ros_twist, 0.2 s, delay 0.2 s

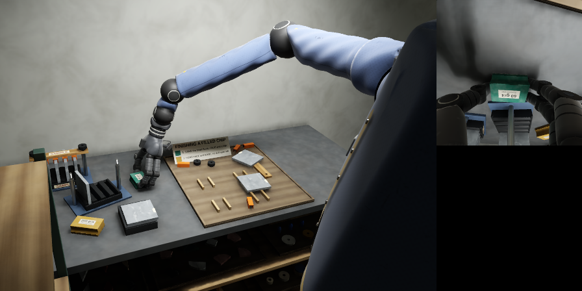R 905 -301 879, 18 33 -93, -87 48 0, 65, tips 0 -44 176, 15 43 178, -15 43 178. Camera 97 611 1654, 41 -78 -46, -87 -49 5

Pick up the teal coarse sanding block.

twist: {linear: {x: -0.149, y: 0.124, z: 0.085}, angular: {x: 0.00, y: 0.00, z: -0.14}}
gripper: {position: 0.048}
thumb: {thumb_x: 0.000, thumb_y: 0.026, thumb_z: -0.008}
index: {index_x: 0.000, index_y: -0.024, index_z: -0.005}
middle: {middle_x: 0.000, middle_y: -0.021, middle_z: -0.004}
